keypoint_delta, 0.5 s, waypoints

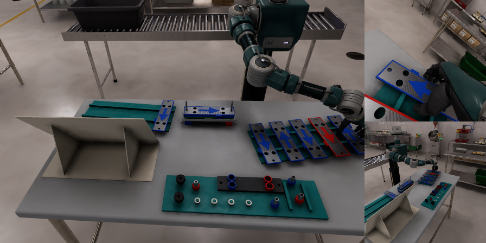R 652 724 734, -3 99 12, 99 1 12, 68, tips 15 5 124, 21 88 126, 4 88 125, -12 88 122, -27 90 109. Base. Camera 751, -2 66 75, 100 4 0

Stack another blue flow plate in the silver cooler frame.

R499499500527501502474501496t501523498i500487499m500490499r500490500l499489501 B500500500
